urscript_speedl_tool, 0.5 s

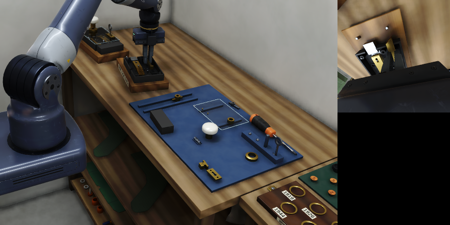R -33 701 1486, 0 100 -1, 95 0 32, 7. Base. Camera 755, 4 53 85, 100 -7 0

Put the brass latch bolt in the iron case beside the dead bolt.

speedl(in_tool([0.000, -0.002, 0.009, 0.00, 0.00, 0.00]), a=5)
rq_move(255)
set_base([0.000, 0.000, 0.000])
